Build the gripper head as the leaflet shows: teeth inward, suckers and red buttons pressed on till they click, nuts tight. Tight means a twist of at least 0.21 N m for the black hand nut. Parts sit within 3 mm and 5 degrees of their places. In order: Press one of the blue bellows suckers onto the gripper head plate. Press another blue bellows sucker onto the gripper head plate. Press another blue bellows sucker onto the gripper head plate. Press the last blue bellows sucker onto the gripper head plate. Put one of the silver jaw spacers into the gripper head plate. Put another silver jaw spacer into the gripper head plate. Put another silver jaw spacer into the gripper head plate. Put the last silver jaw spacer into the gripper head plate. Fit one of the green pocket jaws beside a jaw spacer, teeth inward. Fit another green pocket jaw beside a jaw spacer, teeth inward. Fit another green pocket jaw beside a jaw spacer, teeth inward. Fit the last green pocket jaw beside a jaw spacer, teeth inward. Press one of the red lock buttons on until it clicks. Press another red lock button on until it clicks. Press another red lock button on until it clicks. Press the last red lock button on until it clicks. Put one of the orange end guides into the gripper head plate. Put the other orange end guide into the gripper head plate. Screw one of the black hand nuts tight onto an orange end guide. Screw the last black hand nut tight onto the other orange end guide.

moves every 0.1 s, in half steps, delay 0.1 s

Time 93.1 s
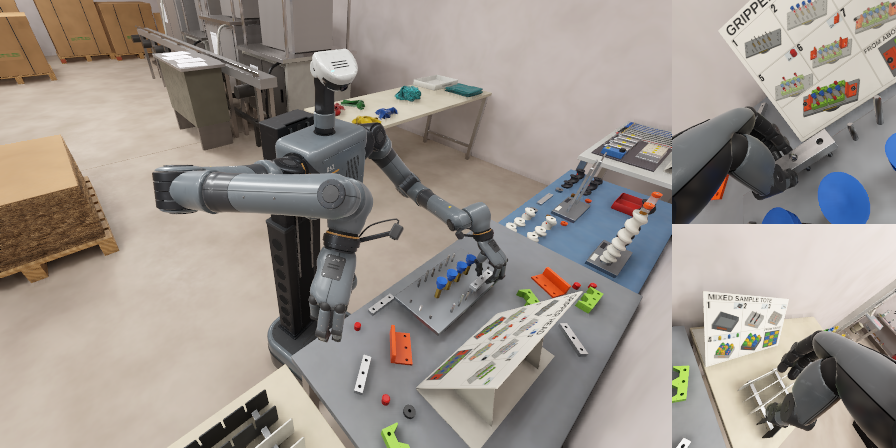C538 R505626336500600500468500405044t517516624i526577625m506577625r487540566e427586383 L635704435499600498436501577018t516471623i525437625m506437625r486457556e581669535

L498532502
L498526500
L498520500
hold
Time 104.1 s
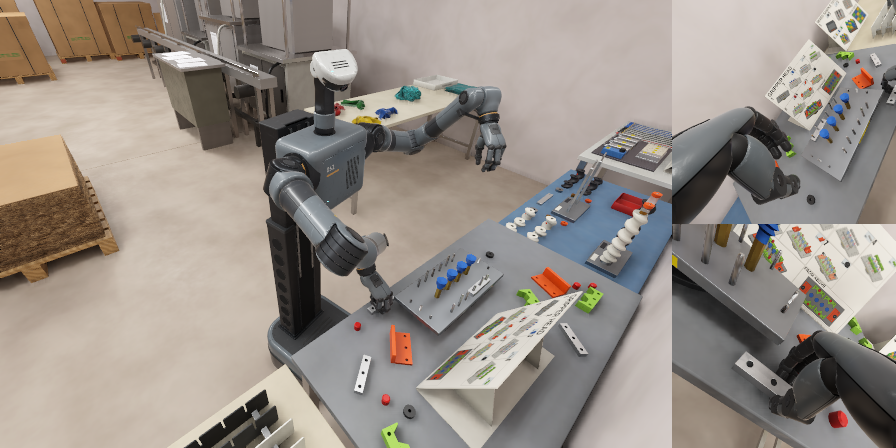C538 R544723422500600500564500423021t517525624i525563625m506563625r487540566e507618375 L633626496500600500480500598032t517478623i526429624m506429625r487460566e587637570

Rt502523492i499491496m500490495r500500497
Rt504533488i499487495m500486494
R500498500t504530488r500500497
R500496500i499486495m500485494r500500497
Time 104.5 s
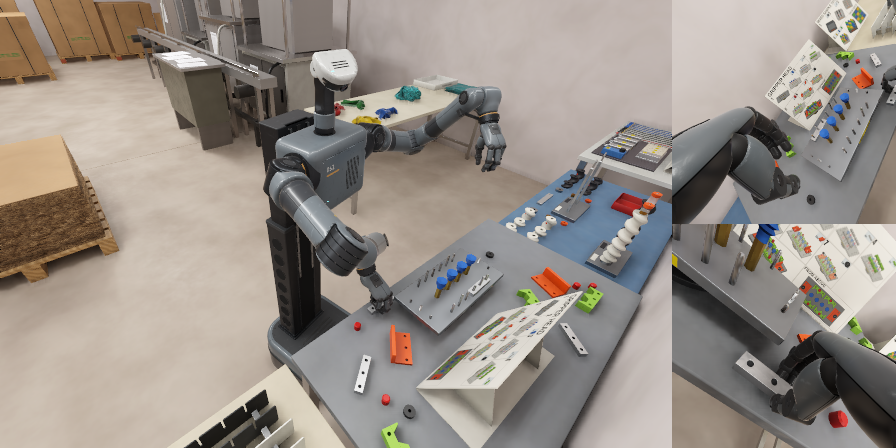C538 R544723422500600500564500423018t517529623i525564624m506563624r487541563e507618375 L633626496500600500480500598032t517478623i526429624m506429625r487460566e587637570

R500486500t503529489i499485495
R498476500t503528489r500500497
R498458500
R498446500r500500497
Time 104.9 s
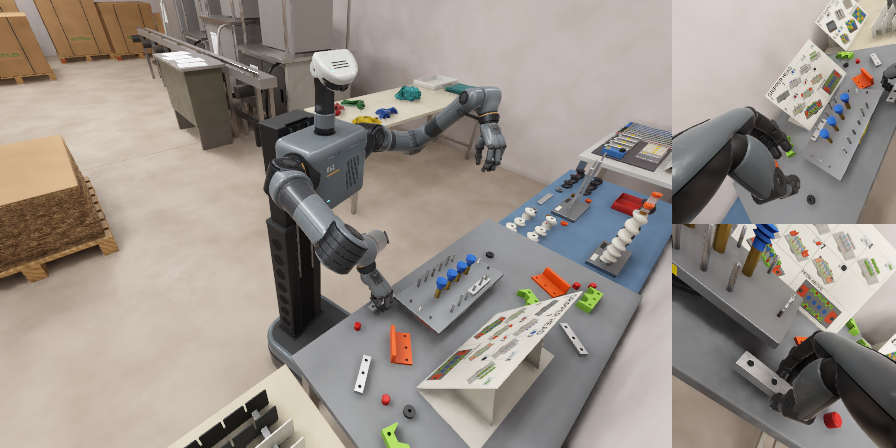C538 R544716422500600500564500423018t517529623i525564624m506563625r487541560e507614374 L633626496500600500480500598032t517478623i526429624m506429625r487460566e587637570

R500460500
hold
Rr500501499
hold
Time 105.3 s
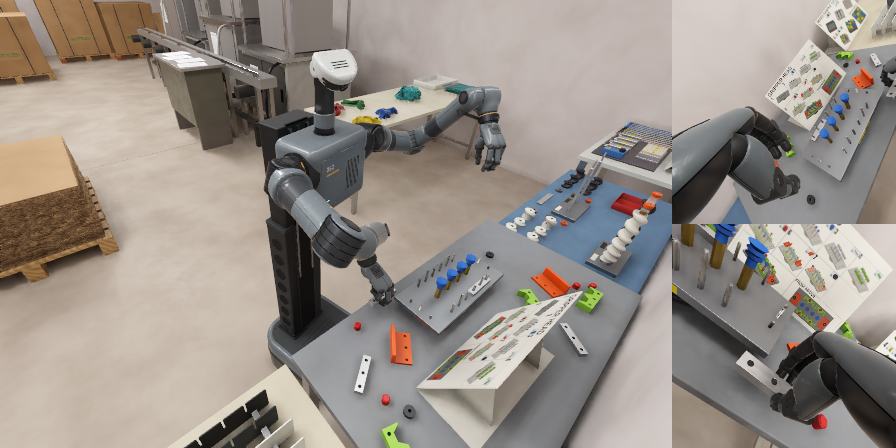C538 R544713422500600500564500423018t517529623i525564624m506563625r487541558e506611374 L633626496500600500480500598032t517478623i526429624m506429625r487460566e587637570

hold
Rr500501499
hold
R498500500
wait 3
R504472500
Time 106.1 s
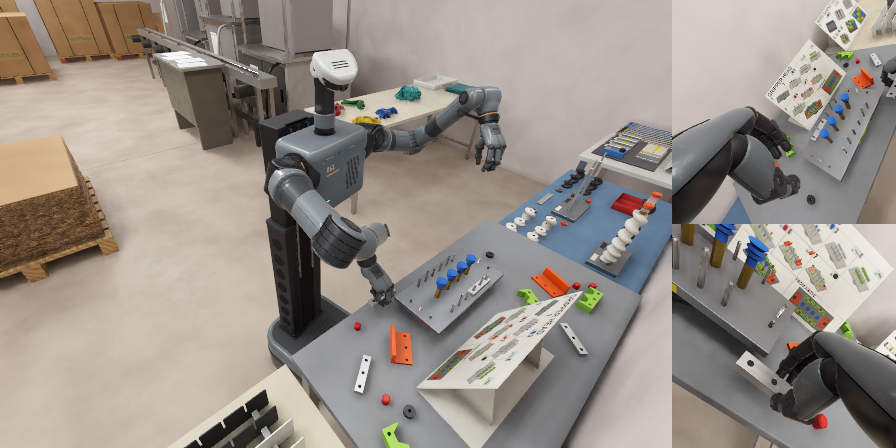C538 R543713422500600500564500423018t517529623i525564624m506563625r486542557e506611374 L633626496500600500480500598032t517478623i526429624m506429625r487460566e587637570

R510444500
R526422497
R542414495
R562414491
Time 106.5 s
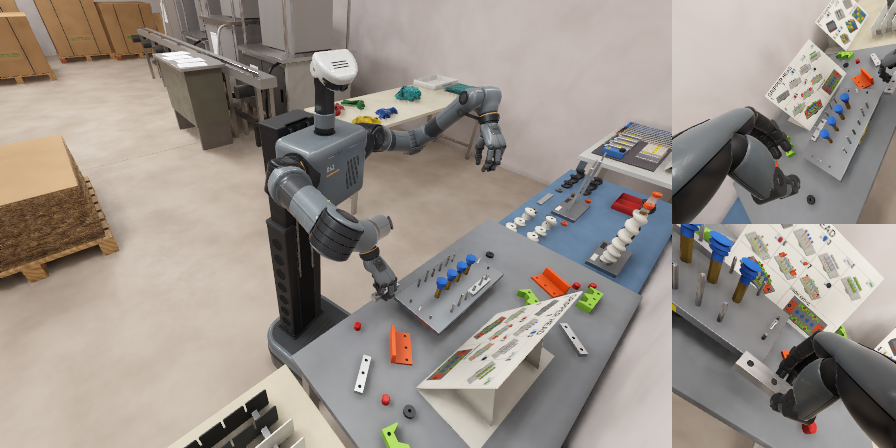C538 R547700421500600500564500423018t517529623i525564624m506563625r486542557e503600373 L633626496500600500480500598032t517478623i526429624m506429625r487460566e587637570

R578422490
R590434488500498498500
R596444488
R600450486
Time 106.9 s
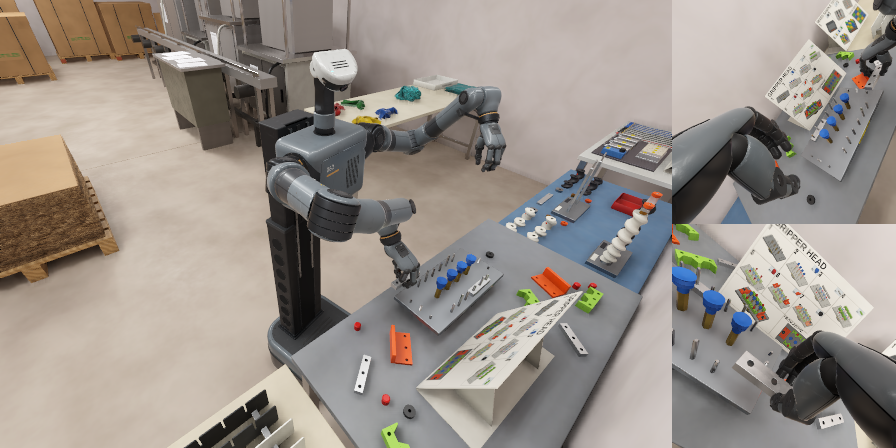C538 R564685419501600500565499424018t516529623i525564624m506563625r486542557e504592375 L633626496500600500480500598032t517478623i526429624m506429625r487460566e587637570

R602458484500498498500
R604466482498498498500
R606478480498498498500
R605498476
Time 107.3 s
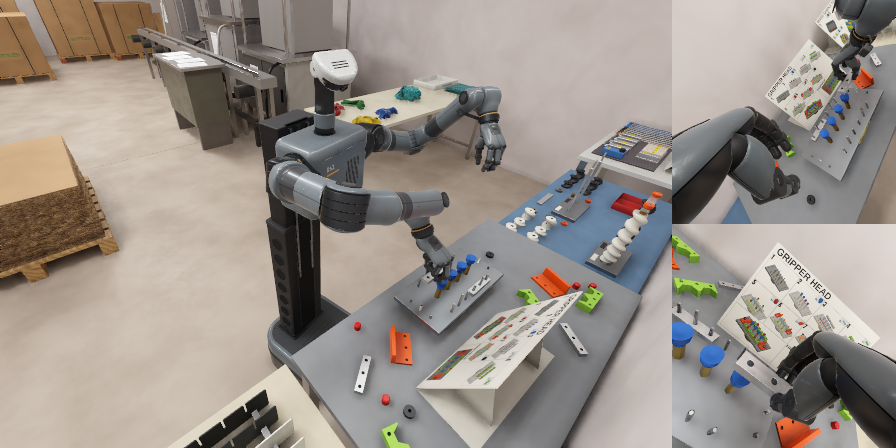C538 R587677415501600499565499424018t516529623i525564624m506563625r486542557e512592380 L633626496500600500480500598032t517478623i526429624m506429625r487460566e587637570

R595522474498496498500
R567544477
R536560485
R512558494
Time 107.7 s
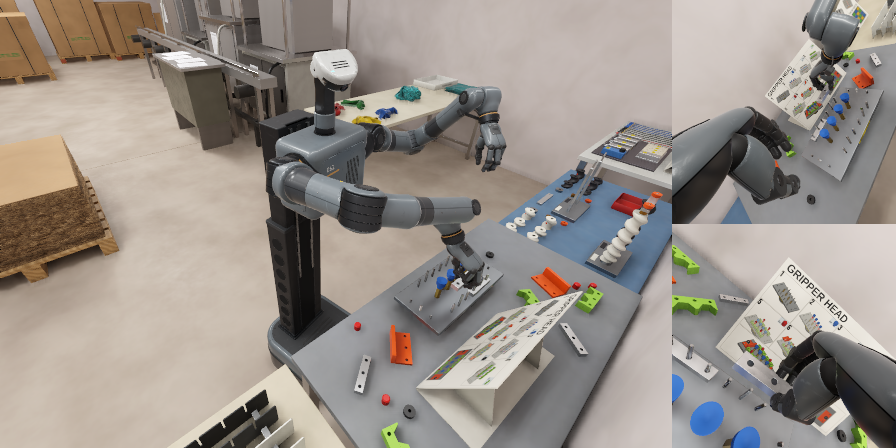C538 R605684411501600498567498426018t516529623i525564624m506563625r486542557e519600385 L633626496500600500480500598032t517478623i526429624m506429625r487460566e587637570

R500546500
R498526500
R498510500500500498500
hold
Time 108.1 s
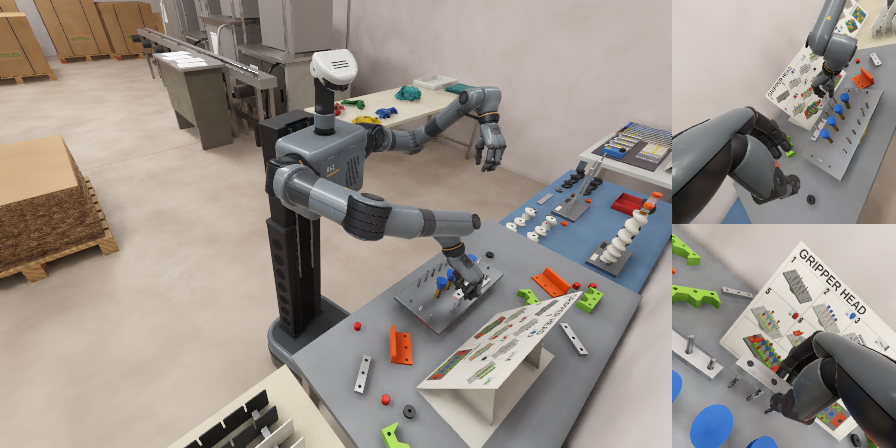C538 R606691411502600498567497426018t516529623i525564624m506563625r486542557e521603386 L633626496500600500480500598032t517478623i526429624m506429625r487460566e587637570

hold
R498508500500498498500
R496516500502498498500
R496518500
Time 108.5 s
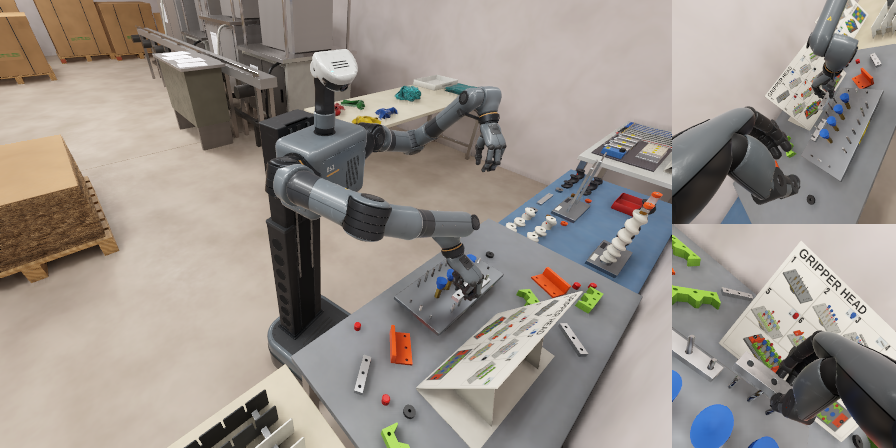C538 R605693411503600498567497426018t516529623i525564624m506563625r486542557e520604385 L633626496500600500480500598032t517478623i526429624m506429625r487460566e587637570

R500512500
R500512500
R500512500
hold
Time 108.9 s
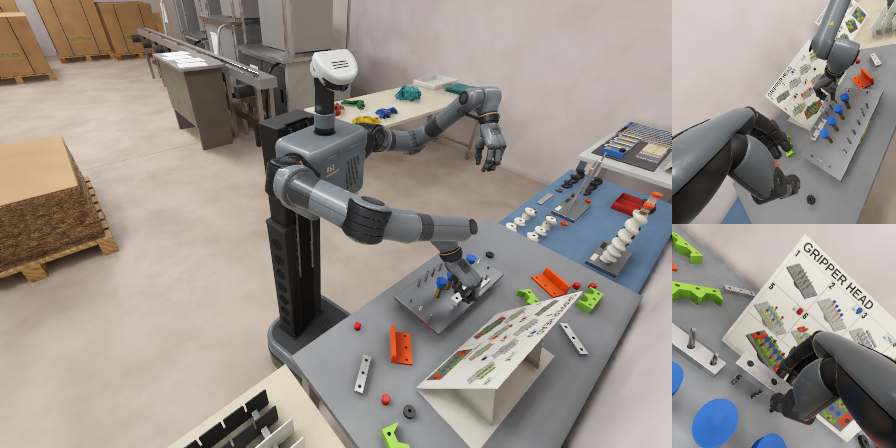C538 R605695410503600499567497426018t516529623i525564624m506563625r486542557e521606386 L633626496500600500480500598032t517478623i526429624m506429625r487460566e587637570

hold
hold
R498514500
R500528500
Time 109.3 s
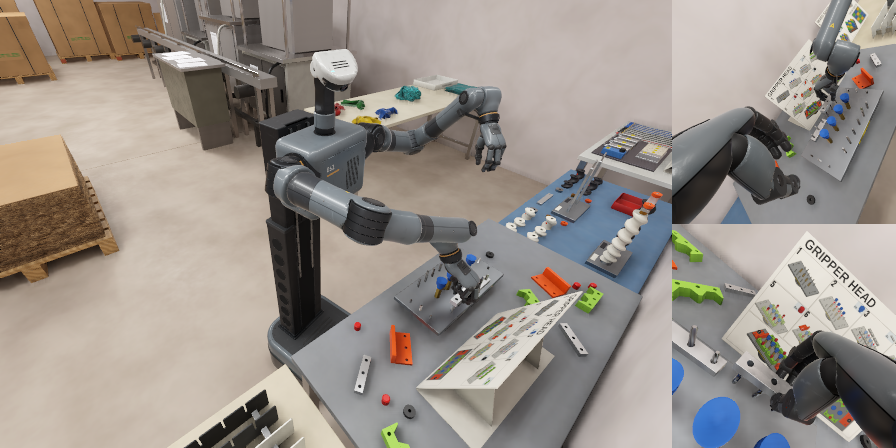C538 R605696411503600499567497426018t516529623i525564624m506563625r486542557e521607386 L633626496500600500480500598032t517478623i526429624m506429625r487460566e587637570

R500536500
R500534500
R500534500
R500532500
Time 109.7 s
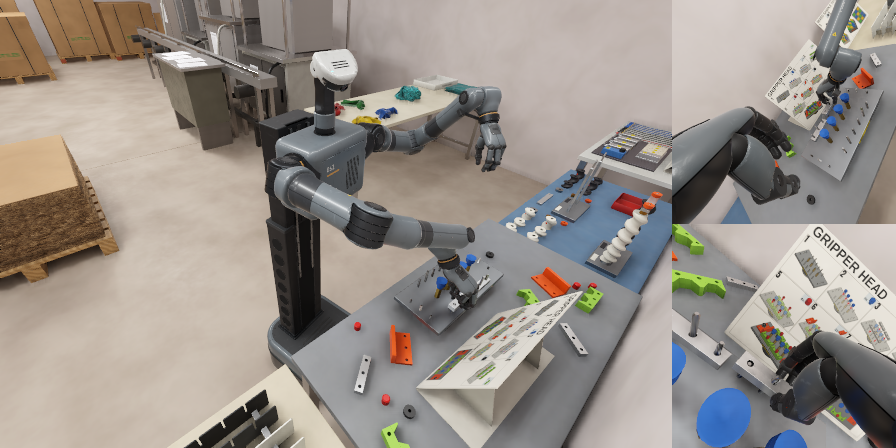C538 R605705411503600499568497426018t516529623i525564624m506563625r486542557e523611387 L633626496500600500480500598032t517478623i526429624m506429625r487460566e587637570

R498526500
R498518500
R500508500
hold
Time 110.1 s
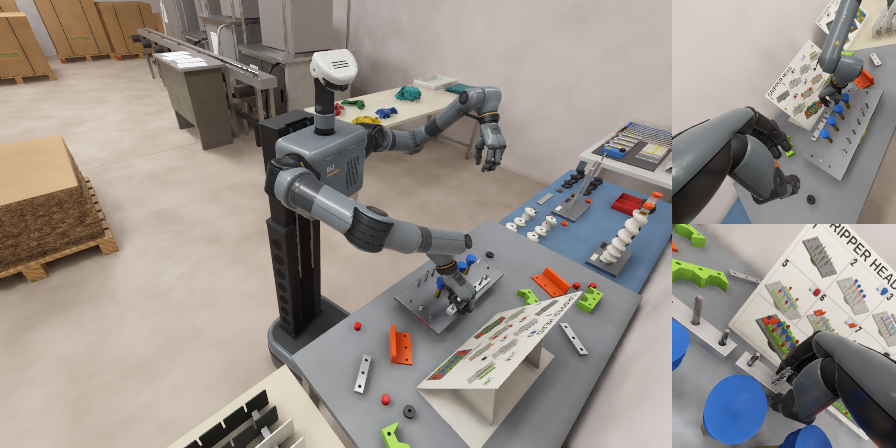C538 R605708411503600499567497426018t516529623i525564624m506563625r486542557e523613388 L633626497500600500480500598032t517478623i526429624m506429625r487460566e587637570

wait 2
R500506500t502515496i499492498m500492497
Rt500501500i500500501m500499500
Rt500499500i500501500m500501500
Rt500499500i500502500m500502500
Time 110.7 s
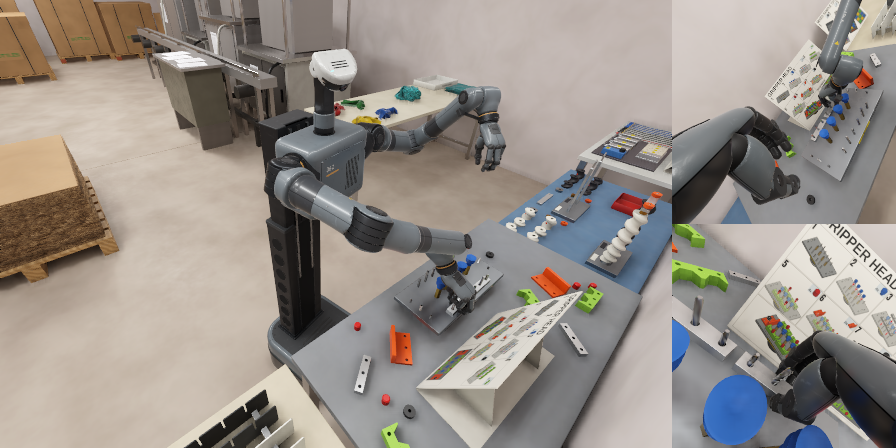C538 R605708411503600499567497426021t516527623i525565625m506564625r486542557e523614388 L633626497500600500480500598032t517478623i526429624m506429625r487460566e587637570

Rt500499499i500502499m500502499
Rt500498500i500503500m500503500
Rt501494500i501505500m500506500r500499504
Rr500499505
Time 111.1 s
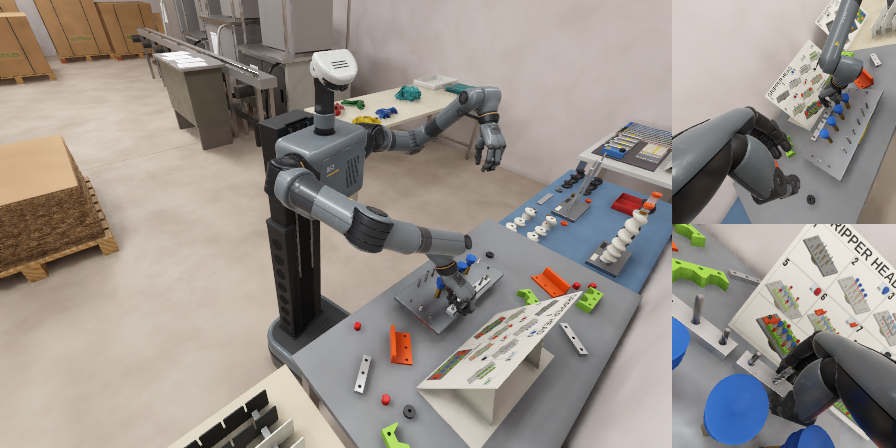C538 R605709411503600499567497426026t516526623i525568625m506568625r487542557e523614388 L633626496500600500480500598032t517478623i526429624m506429625r487460566e587637570

Rt501494501r500499505
Rt501495501r500499505
R498488500r500499505
R498464502t500496501
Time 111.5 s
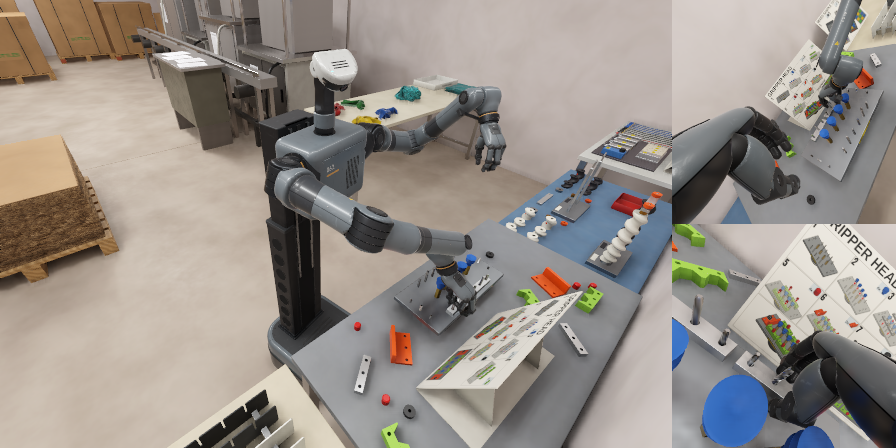C538 R605708411503600499568497426034t517520624i526571625m506571625r487540564e523613388 L633626496500600500480500598032t517478623i526429624m506429625r487460566e587637570

R500434500t500501500
R498414498500502500500t499503500r500500501
R488416492500510502500
R472438483500524502500
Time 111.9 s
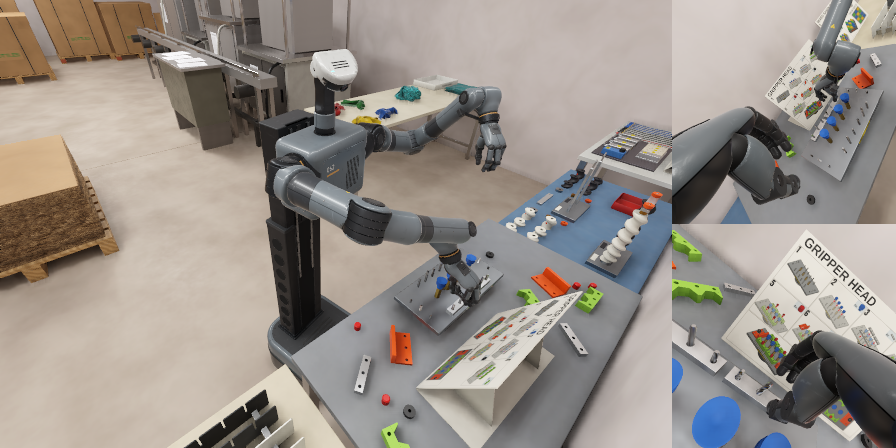C538 R604692410503600499565497424033t517522624i526571625m506571625r487540566e520604385 L633626497500600500480500598032t517478623i526429624m506429625r487460566e587637570

R463462477500534502500t500501500
R461478475500538500500
R461488475500538500500
R461492473500538502500
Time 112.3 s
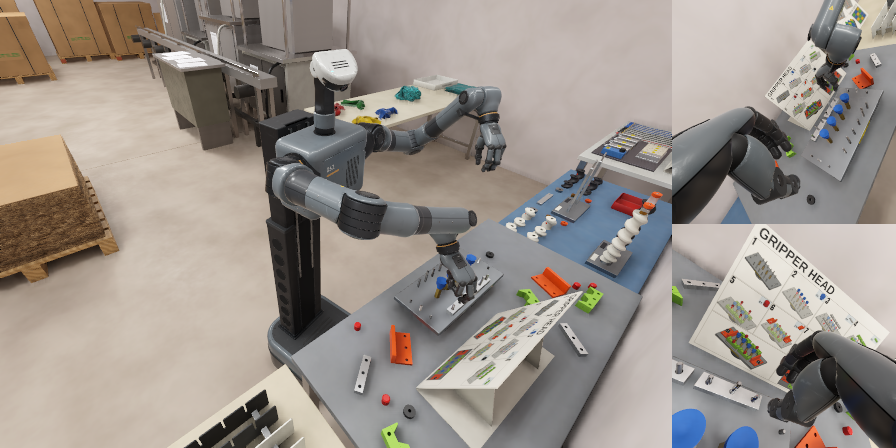C538 R596686405503600498543497410032t517522624i526571625m506571625r487540567e517600383 L633626496500600500480500598032t517478623i526429624m506429625r487460566e587637570

R461496473500538502500
R461498475500536502500
R461500475500536502500
R461500475500538502500
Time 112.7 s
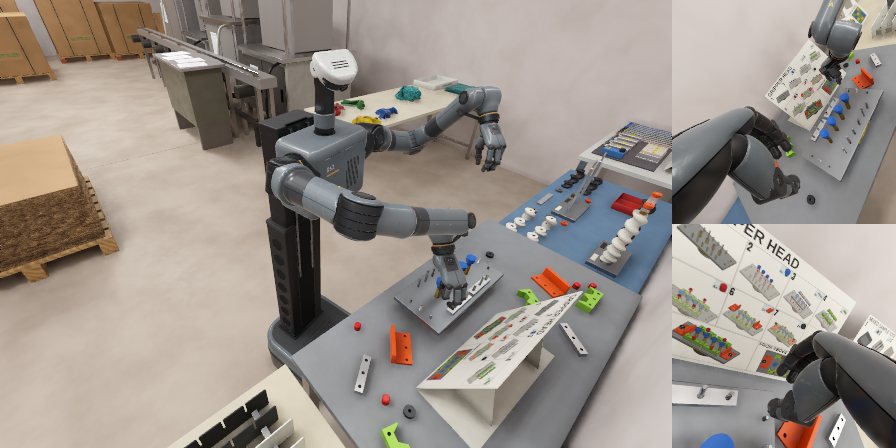C538 R588685399501600498517498401032t517522624i526571625m506571625r487540567e515600381 L633626496500600500480500598032t517478623i526429624m506429625r487460566e587637570

R461502475500538502500
R461504475500536500500
R461504475500536500500
R461504475502536500500
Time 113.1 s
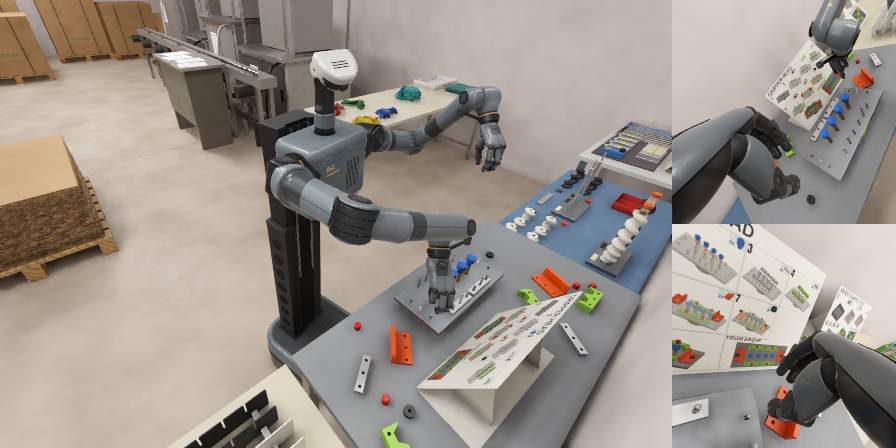C538 R579686394501600498489498401032t517522624i526571625m506571625r487540567e512601379 L633626496500600500480500598032t517478623i526429624m506429625r487460566e587637570

R461504473502538502500
R461506473500538502500
R461508475500536502500
R463508475500536500500
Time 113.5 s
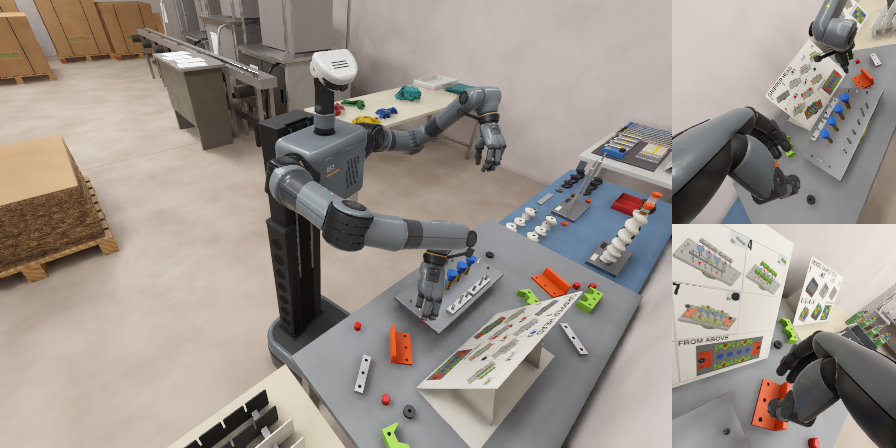C538 R571687388500600499462499407032t517522624i526571625m506571625r487540567e509603376 L633626496500600500480500598032t517478623i526429624m506429625r487460566e587637570

R463508475500536500500
R461508475500538500500
R461510473500538500500
R461510473500536502500
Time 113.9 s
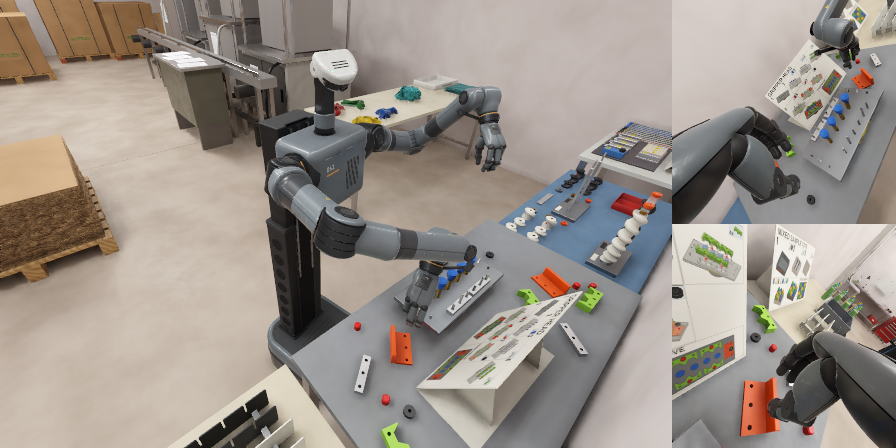C538 R562689383500600499438499421032t517522624i526571625m506571625r487540567e505605373 L633626496500600500480500598032t517478623i526429624m506429625r487460566e587637570

R461510475502536502500
R461512475502536500500
R461512475500536500500
R461512475500538500500
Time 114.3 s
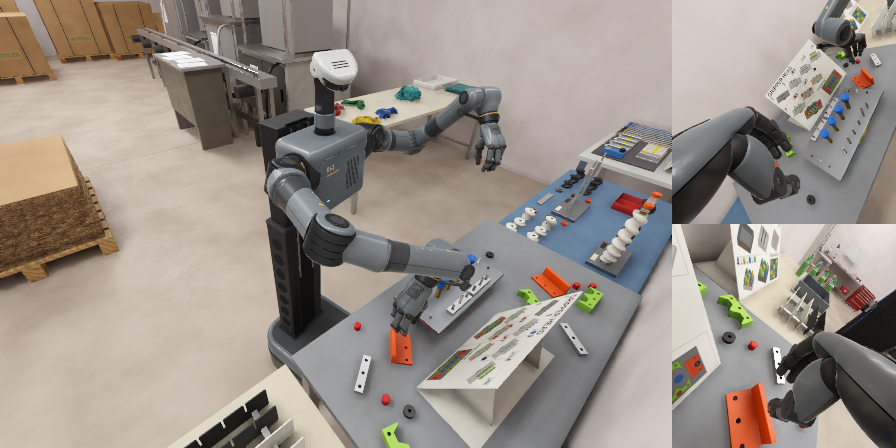C538 R553692377500600499417499444032t517522624i526571625m506571625r487540567e499608370 L633626496500600500480500598032t517478623i526429624m506429625r487460566e587637570

R461514475500536500500
R461516475500536500500
R461516473500538500500
R461516475502538500500
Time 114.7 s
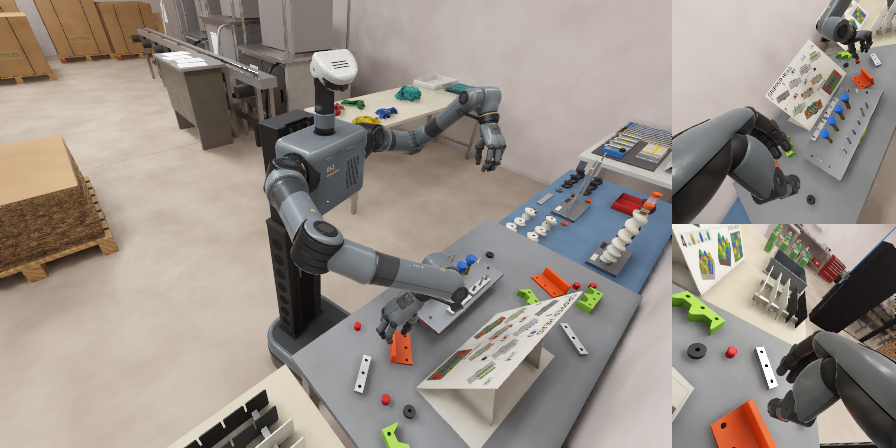C538 R544695371500600500405500469032t517522624i526571625m506571625r487540567e493610368 L633626496500600500480500598032t517478623i526429624m506429625r487460566e587637570

R461518475502536500500
R461520475500536500500
R461522473500536500500
R461524473500536500500
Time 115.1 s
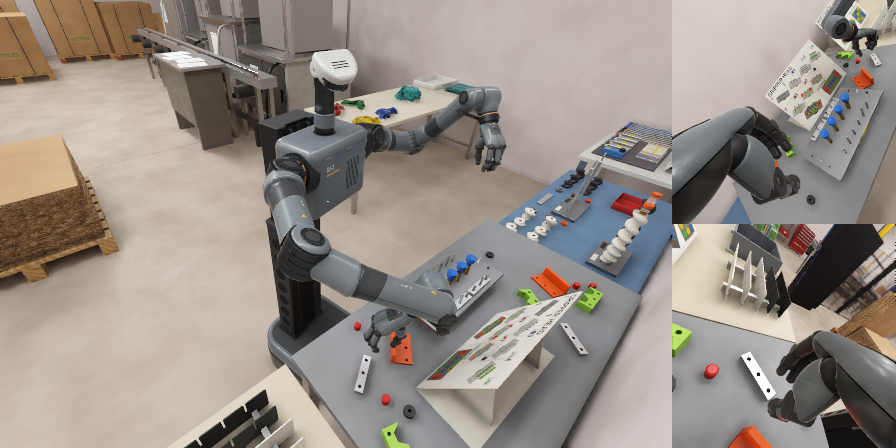C538 R537699366500600500400500492032t517522624i526571625m506571625r487540567e486613366 L633626496500600500480500598032t517478623i526429624m506429625r487460566e587637570

R461528475500536500500
R461530475500536500500
R463538477500534500500
R468546479500532500500
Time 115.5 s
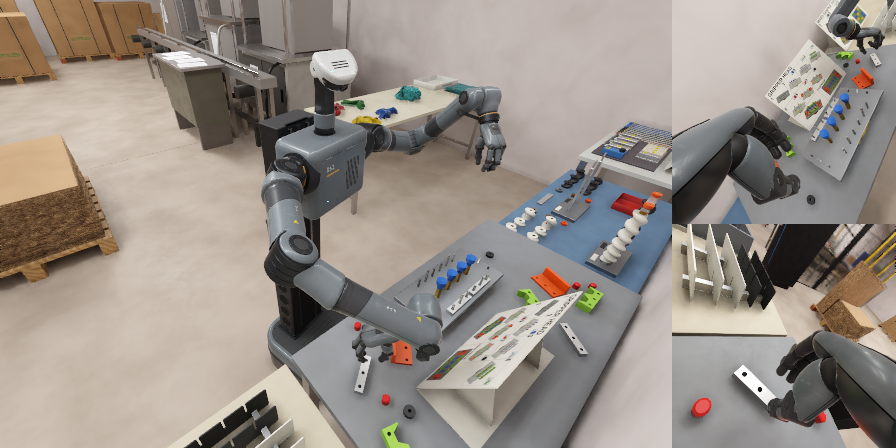C538 R528707360500600500402500522032t517522624i526571625m506571625r487540567e480617365 L633626496500600500480500598032t517478623i526429624m506429625r487460566e587637570

R476548485500522500500
R488546492500510498500
R498532498
R500514500500500500500
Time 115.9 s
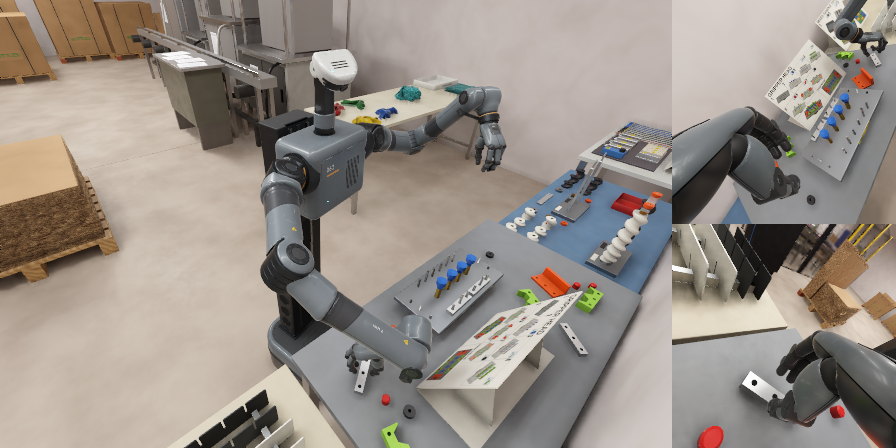C538 R526715359500600500404500529032t517522624i526571625m506571625r487540567e479622365 L633626496500600500480500598032t517478623i526429624m506429625r487460566e587637570

hold
hold
hold
R500512504t500498500i500503500m500503500
R500524508500502500500
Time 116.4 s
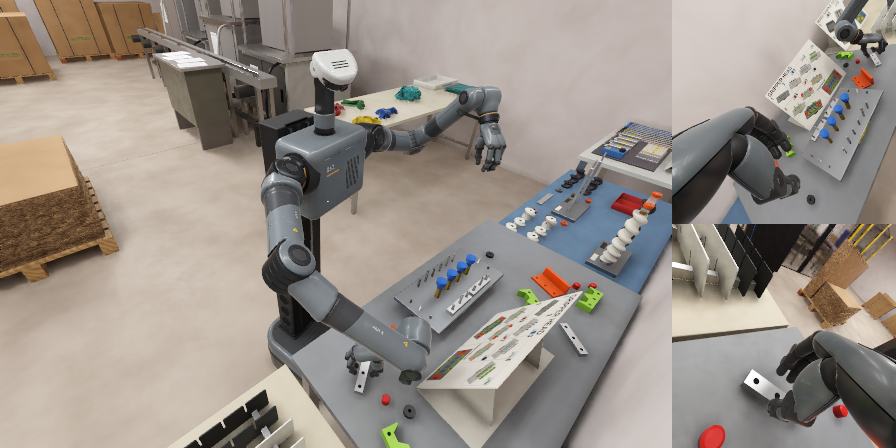C538 R526716359500600500404500529032t517522624i526571625m506571625r487540567e480623365 L633626496500600500480500598032t517478623i526429624m506429625r487460566e587637570

R500530508t500498500m500502500
R500528504
R498524500
R498516500
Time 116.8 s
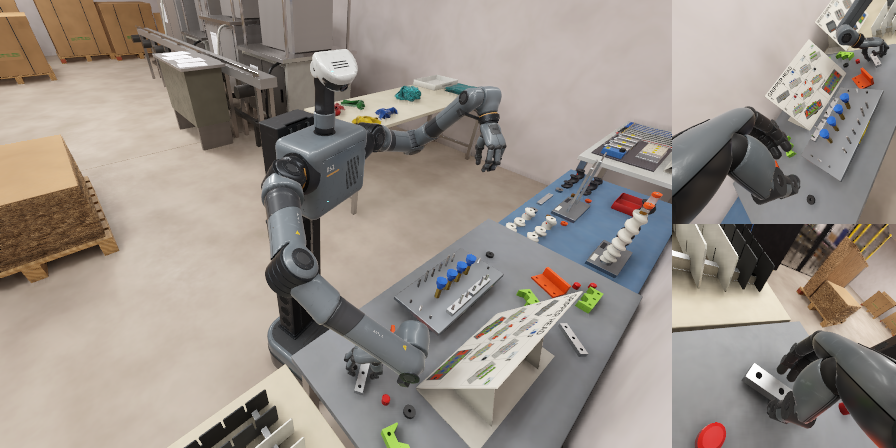C538 R526722360500600500405500530037t517520624i526574625m506574625r487540567e481626366 L633626496500600500480500598032t517478623i526429624m506429625r487460566e587637570

R500508500
hold
hold
hold
